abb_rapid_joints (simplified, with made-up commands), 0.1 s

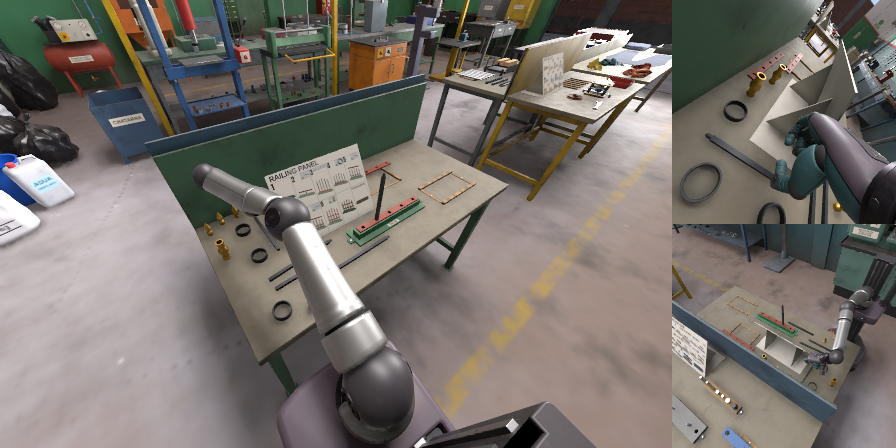R joints 0 73 42 30 102 -93 -77, 755 9 139, -1 -2 -100, 15 -99 2, 13, tips 18 27 106, 17 67 108, 6 44 74, -10 40 66, -21 39 60. Torso joints 624. Base. Head -31 45. Camera 14 112 753, 60 -37 -71, -52 -86 0
MoveAbsJ [-0.3,73.1,42.5,30.2,102.2,-92.9,-77.4], v10, fine, tool0;
g_MoveTo 13.0;
Set_thumb [17.6,27.3,106.5];
Set_index [17.2,67.0,107.6];
Set_middle [6.2,43.5,73.9];
Set_ring [-10.0,40.1,66.2];
Set_little [-21.0,38.7,59.8];
Set_torso [624.5];
Set_base [0.0,0.0,0.0];
Set_head [-31.1,44.9];

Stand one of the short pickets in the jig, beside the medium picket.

MoveAbsJ [-1.1,75.6,42.7,25.3,102.7,-93.5,-77.3], v200, fine, tool0;
g_MoveTo 13.2;
Set_thumb [17.5,26.6,106.4];
Set_index [17.2,66.7,107.5];
Set_middle [6.0,43.3,73.2];
Set_ring [-10.1,40.4,65.5];
Set_little [-20.6,38.6,59.8];
Set_base [0.0,-0.2,0.0];
Set_head [-31.0,45.0];
